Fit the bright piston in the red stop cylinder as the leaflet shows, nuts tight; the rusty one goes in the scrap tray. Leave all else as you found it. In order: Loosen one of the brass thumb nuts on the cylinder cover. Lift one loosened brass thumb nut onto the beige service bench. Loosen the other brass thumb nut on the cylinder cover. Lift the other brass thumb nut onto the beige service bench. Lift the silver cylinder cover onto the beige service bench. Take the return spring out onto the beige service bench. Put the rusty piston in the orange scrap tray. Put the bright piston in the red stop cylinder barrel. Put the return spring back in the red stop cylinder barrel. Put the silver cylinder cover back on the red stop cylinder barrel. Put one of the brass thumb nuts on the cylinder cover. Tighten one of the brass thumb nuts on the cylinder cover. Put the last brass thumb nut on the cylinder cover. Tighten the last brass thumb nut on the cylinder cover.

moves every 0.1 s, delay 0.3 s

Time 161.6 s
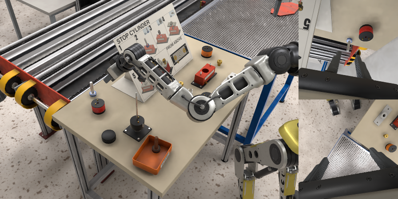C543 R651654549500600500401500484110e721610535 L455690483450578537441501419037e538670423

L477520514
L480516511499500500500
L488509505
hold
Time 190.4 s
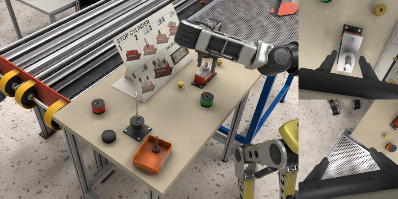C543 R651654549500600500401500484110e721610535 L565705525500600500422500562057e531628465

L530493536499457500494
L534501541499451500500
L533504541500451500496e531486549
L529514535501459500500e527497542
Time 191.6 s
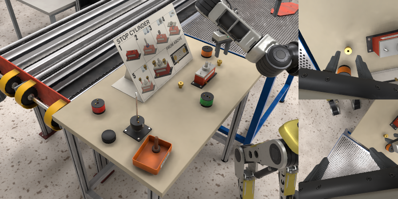C543 R651654549500600500401500484110e721610535 L587709552500600500410500457042e552618500

hold
L500504500
L500511500
L500517500
L500519500
L500517500500499499500
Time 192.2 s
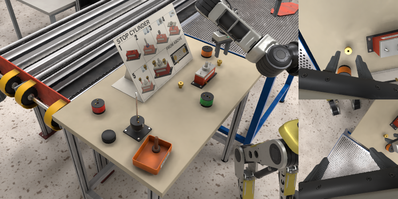C543 R651654549500600500401500484110e721610535 L587711552500600500410500457042e553619501

L500514500
L500509500500500500500
hold
hold
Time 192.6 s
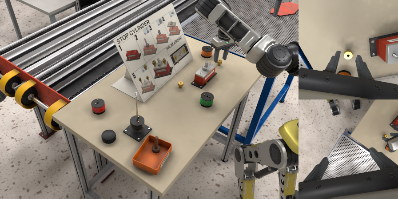C543 R651654549500600500401500484110e721610535 L587718552500600500410500456042e553622503

hold
L500500500500500500460
L500500500500500500460
L500500500500500500460
L500500500500500500490
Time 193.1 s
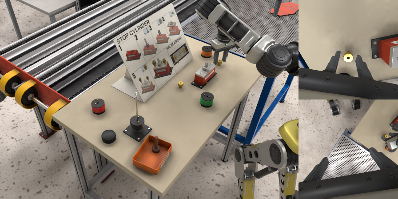C543 R651654549500600500401500484110e721610535 L587719552500600500410500457042e553623504

L500500500500500500490
L500500500500500500490
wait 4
L500488500
L500475500
L500463500
L499455499500498500500
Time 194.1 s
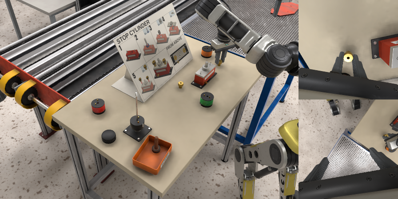C543 R651654549500600500401500484110e721610535 L587717552500600500410500457024e553622503

L495455494500485500500
L490461488500470500500
L485473483499458500500
L483486480499451500500
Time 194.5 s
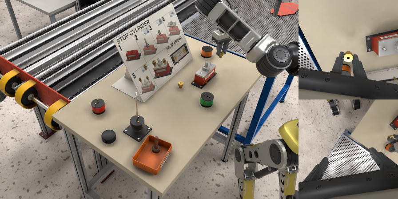C543 R651654549500600500401500484110e721610535 L586699551500600501415500448024e551613496

L483495479500448500500
L483498479500447500500e492493477
L482500479500447500500e492495478
L483503480500450501500
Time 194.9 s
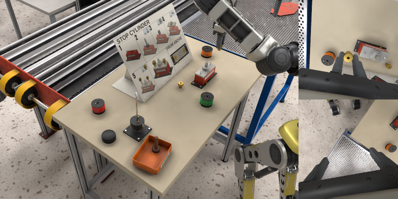C543 R651654549500600500401500484110e721610535 L580692544500600500460500409024e548606485

L488511485499464501500
L493518492499479500500
L497519497500490500500
L499516499
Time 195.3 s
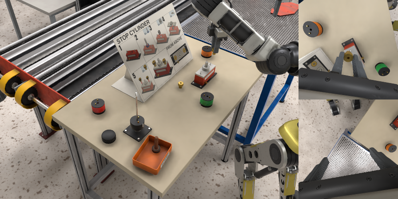C543 R651654549500600500401500484110e721610535 L573693535500600500533500406024e545604477

L500510500
hold
hold
hold
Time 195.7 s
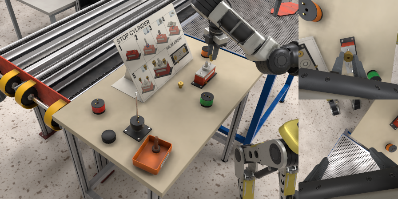C543 R651654549500600500401500484110e721610535 L571700533500600500546500411024e545606479

L500503500
L500507500
L500508500
L500507500
hold
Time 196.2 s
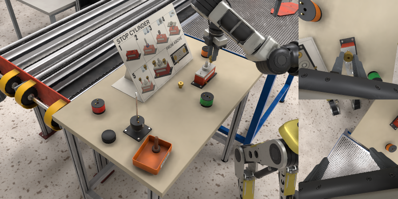C543 R651654549500600500401500484110e721610535 L571702533500600500546500411024e545607480

L500501500
hold
hold
L500501500500523500500
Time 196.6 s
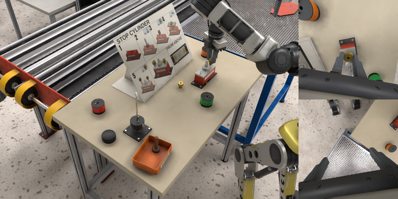C543 R651654549500600500401500484110e721610535 L571704533500600500546500411024e545607481

L500501500500546500500
L500501500500554500500
L500501500500555500500
L500501500500554499500
L500501500500554500500
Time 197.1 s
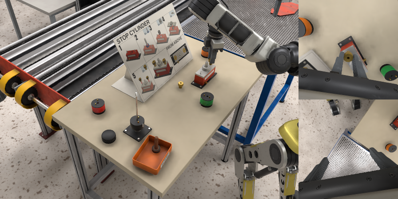C543 R651654549500600500401500484110e721610535 L571704533500600500482500402024e543610480

L500501500500554500500
L500501500499555500500
L500501500499555500500
L500501500500554500500
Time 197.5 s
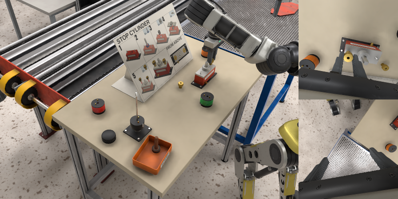C543 R651654549500600500401500484110e721610535 L571704533500600500422500438024e540614478

L500501500500554500500
L500501500500554500500
L500501500500554500500
L500501500500554500500
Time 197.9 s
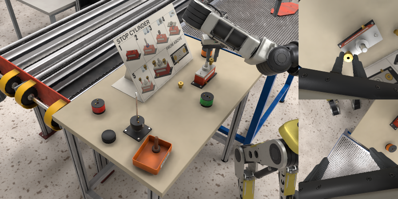C543 R651654549500600500401500484110e721610535 L571704533500600500403500526024e538617478

L500501500500554500500e497508499
L500501500500555500500
L500501500500555500500
L500501500500554500500
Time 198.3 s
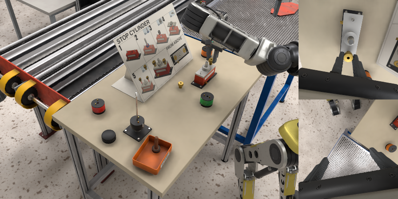C543 R651654549500600500401500484110e721610535 L571704533500600500454500589024e537620477

L500501500500554500500
L500502500500554500500
L500502500500554500500e501499502
L500502500500554500500
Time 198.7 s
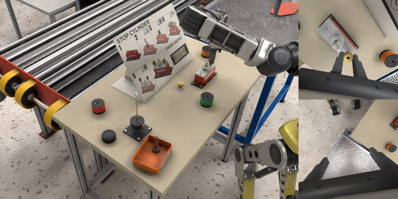C543 R651654549500600500401500484110e721610535 L571704533500600500534500594024e536622477

L500502501500555500500
L500502501500555500500
L500502501500554500500
L500502501500550500500
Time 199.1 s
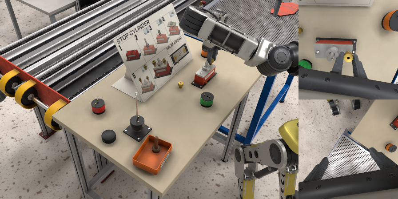C543 R651654549500600500401500484110e721609535 L571704533500600500588500548024e536622477

L500502501500531500500
L500502501500511500500
hold
hold
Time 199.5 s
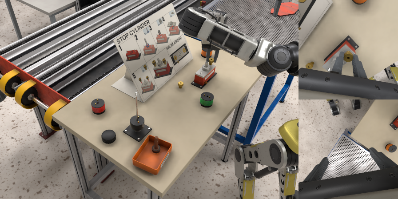C543 R651654549500600500401500484110e721610535 L571704533500600500598500482024e536623477

L500502501500500500510
L500502501500500500509
L500501500500495500500
L500499500500476500500
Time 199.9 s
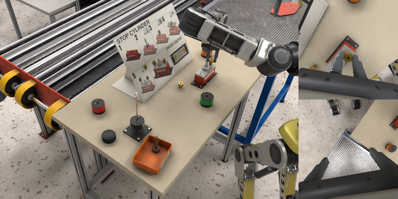C543 R651654549500600500401500484110e721610535 L571705533500600500598500480034e536623477

L500499500500456500500
L500499500500447501500
L501499500500445501500e501498501
L500499500500445500500
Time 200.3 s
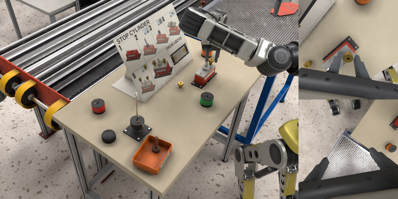C543 R651654549500600500401500484110e721610535 L571704533501600500599500515033e536622477

L500500500500445500500
L500499500500445500500
L500499500500445500500
L500500500500445500500
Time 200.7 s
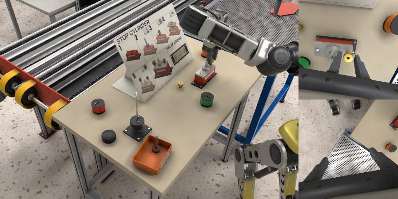C543 R651654549500600500401500484110e721610535 L571704533500600500555500583033e537620477

L500500500500445500500
L500500500500445500500
L500500500500445500500
L500500500500445500500
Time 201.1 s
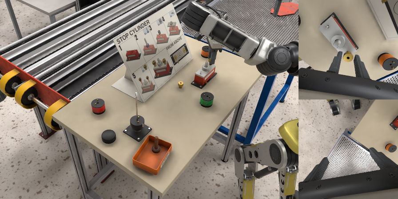C543 R651654549500600500401500484110e721610535 L571704533500600500475500597033e538618478

L500500500500445500500
L500500500500446500500e504495502
L500500500500446500500
L500500500500445500500
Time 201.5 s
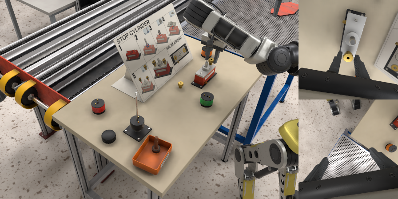C543 R651654549500600500401500484110e721610535 L571704533500600500411500546033e540614478

L500500500499445500500
L500500500500445500500
L500500500500445500500
L500500500500445500500e504495502
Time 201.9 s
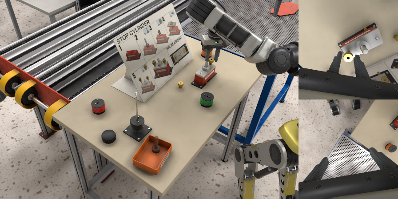C543 R651654549500600500401500484110e721610535 L571704533500600500406500465033e542611480

L500500500500445500500e501499501
L500500500500445500500e499501499
L500500500500445500500e499501500
L500500500500445500500
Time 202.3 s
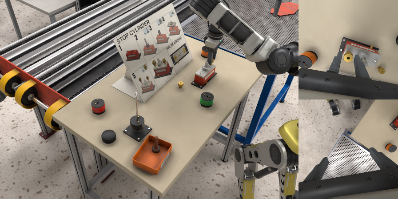C543 R651654549500600500401500484110e721610535 L571704533500600500463500407033e544608481

L500500500500449500500
L500500500500469501500
L500500500500489501500
hold
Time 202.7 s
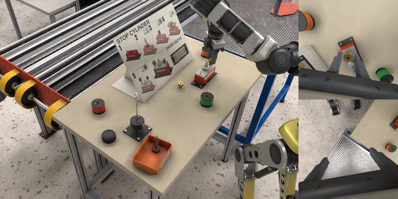C543 R651654549500600500401500484110e721609535 L571704533500600500548500412033e546606481

L500500500500500500468
hold
hold
hold
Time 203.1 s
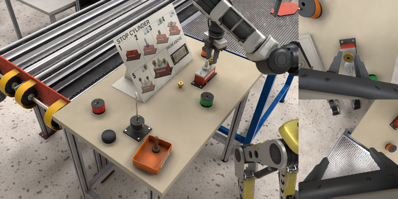C543 R651654549500600500401500484110e721610535 L571704533500600500552500414027e547606482

L500500500500504500500
L500500500500524500500
L500500500500544499500
L500500500500553499500
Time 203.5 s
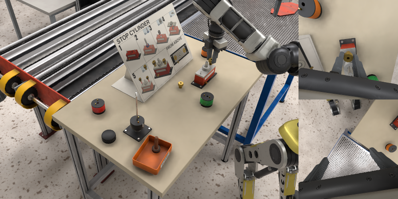C543 R651654549500600500401500484110e721610535 L571704533500600500545500411024e546606482

L500500500500555500500
L500500500500555500500
L500500500500555500500
L500500500500555500500
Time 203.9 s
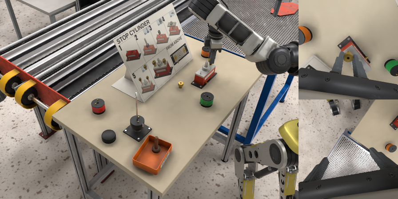C543 R651654549500600500401500484110e721610535 L571704533500600500477500403024e543610480

L500500500500555500500
L500500500500555500500
L500500501499555500500
L500500501499555500500
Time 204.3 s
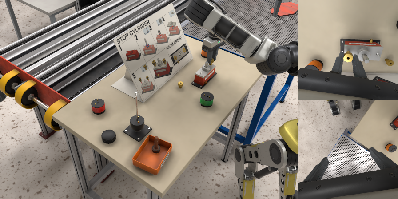C543 R651654549500600500401500484110e721610535 L571704533500600500412500452024e540614478

L500500501500555500500
L500500500500555500500
L500500500500555500500
L500500500500555500500
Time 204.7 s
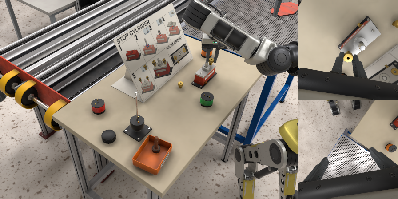C543 R651654549500600500401500484110e721610535 L571704533500600500405500533024e538617478

L500500501500555499500
L501500500500555499500e496508497
L501500500500555500500
L501500500500555500500
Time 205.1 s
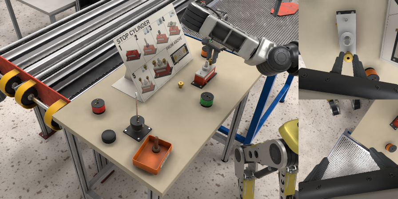C543 R651654549500600500401500484110e721610535 L571704533500600500471500596024e537620477

L501500500500555500500
L501500500500555500500
L501500500500555500500e501499501
L500500500499555500500
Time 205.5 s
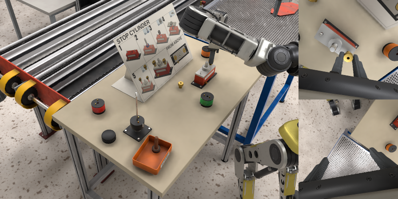C543 R651654549500600500401500484110e721610535 L571704533500600500552500586024e536622477

L500500500499555500500
L500501500500555500500
L500501500500551500500
L500500500500532500500
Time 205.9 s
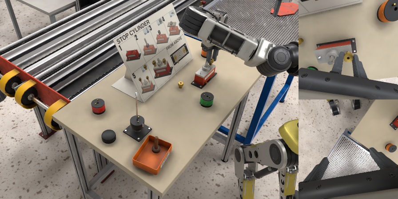C543 R651654549500600500401500484110e721610535 L571704533500600500598500519024e536622477

hold
hold
hold
L500500500500500500510
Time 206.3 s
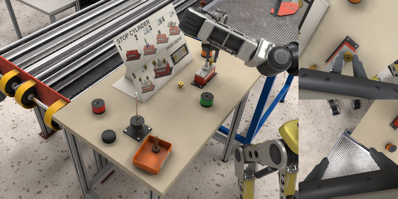C543 R651654549500600500401500484110e721610535 L571704533500600500598500480024e536623477

L500500500500500500508
hold
hold
L500500500500487500500
L500500500500465500500
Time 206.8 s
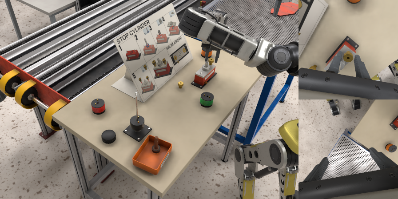C543 R651654549500600500401500484110e721610535 L571704533500600500598500480032e536623477

L500500500500450500500
L500500500500446500500
L500500500500445500500
L500500500500445500500
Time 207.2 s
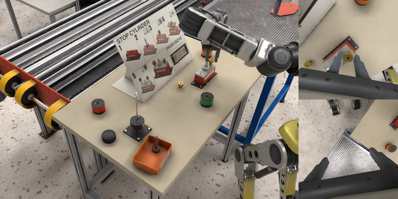C543 R651654549500600500401500484110e721610535 L571704533500600500597500525032e536622477

L500500500500445500500e501497500
L500500500500445500500
L500500500500445500500
L500500500500446500500
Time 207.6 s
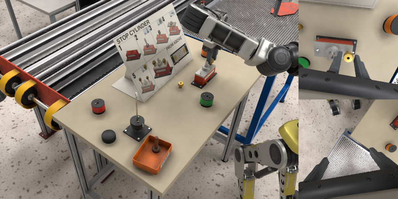C543 R651654549500600500401500484110e721610535 L571704533500600500555500584032e537619477

L500500500500446500500
L500500500500445500500
L500500500500445500500
L500500500500445500500
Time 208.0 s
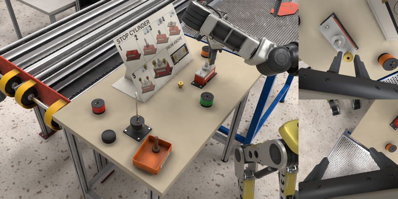C543 R651654549500600500401500484110e721610535 L571704533500600500465500594032e539617478

L500500500499445500500
L500500500500445500500
L500500500500445500500e504494502
L500500500500445500500
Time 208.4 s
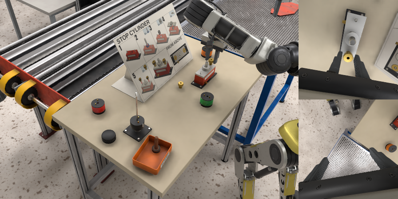C543 R651654549500600500401500484110e721610535 L571704533500600500411500546032e541613479

L500500500500445500500
L500499500500445500500
L500500500500445500500e503496501
L500500500500445500500e501499501
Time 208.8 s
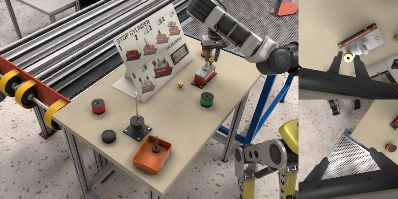C543 R651654549500600500401500484110e721610535 L571704533500600500406500465032e543610480

L500500500500445500500e499502500
L500500500500445500500e500500500
L500500500500445500500e501499500
L500500500500446501500e500500500
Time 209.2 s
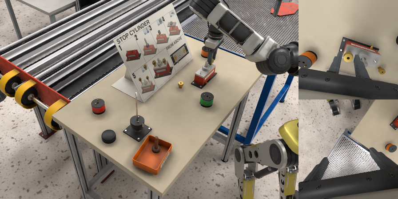C543 R651654549500600500401500484110e721610535 L571704533500600500474500404032e544609481

L500500500500458501500
L500500500500480500500
hold
hold
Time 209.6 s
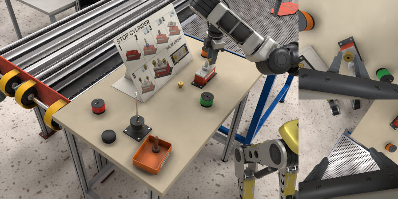C543 R651654549500600500401500484110e721610535 L571704533500600500542500409032e545608481

L500500500500500500468
hold
hold
hold
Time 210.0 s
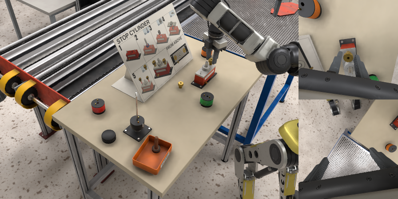C543 R651654549500600500401500484110e721610535 L571704533500600500551500414024e545608481

L500500500500513500500
L500500500500535500500
L500500500500550500500
L500500500500554500500
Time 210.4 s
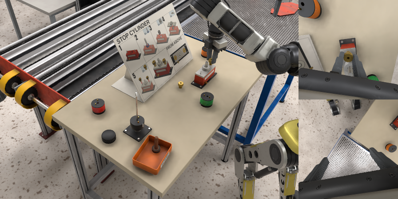C543 R651654549500600500401500484110e721610535 L571704533500600500544500410024e544608481

L500500500500555499500
L500500500500555499500
L500500500500555500500
L500500500500555500500
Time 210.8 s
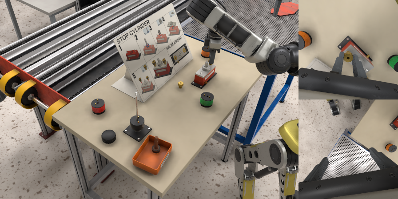C543 R651654549500600500401500484110e721610535 L571704533500600500467500406024e541613479

L500500500500555500500
L500500500500555500500
L500500500500555500500
L500500500500555500500
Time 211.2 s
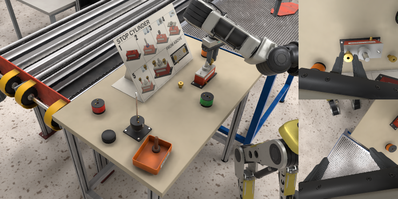C543 R651654549500600500401500484110e721610535 L571704533500600500408500461024e539616478

L500500500500555500500
L500500500500555500500
L500500500499555500500
L500501500499555500500
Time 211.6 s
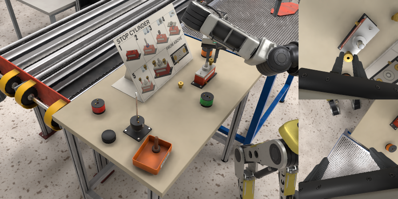C543 R651654549500600500401500484110e721610535 L571704533500600500414500552024e538619478

L500501500500555500500e496508498
L500501500500555499500
L500501500500555500500
L500501500500554500500
